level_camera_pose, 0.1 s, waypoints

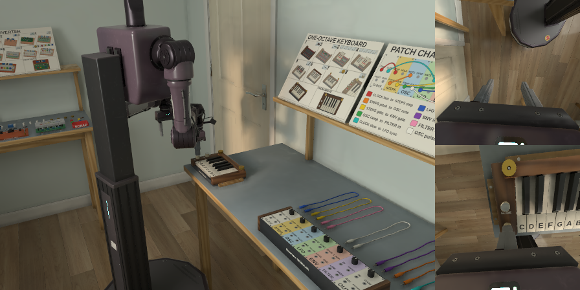R -124 732 1764, 0 100 0, 43 0 -90, 0. L -285 693 1958, 0 100 0, -90 0 -44, 60. Base. Camera 804, -1 37 93, 100 4 0
R469683691500600500543500410000 L429673739500600500410500456060 B500500500

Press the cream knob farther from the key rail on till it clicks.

R469687691500600500543500410000 B500501500
